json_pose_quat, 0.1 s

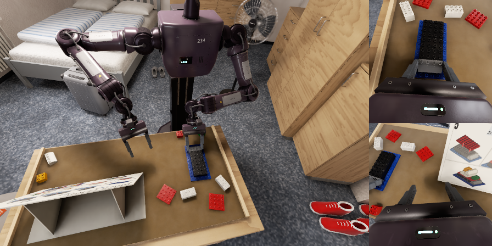R 478 -296 120, 60 22 -77, 34 -94 0, 76. L 460 -38 42, 65 -3 -76, -4 -100 0, 62. Base. Camera 888 -214 781, -62 16 -77, 20 98 5
{"right": {"position": [0.478, -0.296, 0.120], "rotation": [0.060, -0.926, -0.162, -0.336], "gripper": 0.076}, "left": {"position": [0.460, -0.038, 0.042], "rotation": [0.009, 0.939, -0.018, 0.344], "gripper": 0.062}, "base": [0.000, 0.000, 0.000]}

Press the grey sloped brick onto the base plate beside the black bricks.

{"right": {"position": [0.478, -0.296, 0.119]}, "left": {"position": [0.459, -0.039, 0.041], "rotation": [0.007, 0.940, -0.019, 0.340], "gripper": 0.078}}
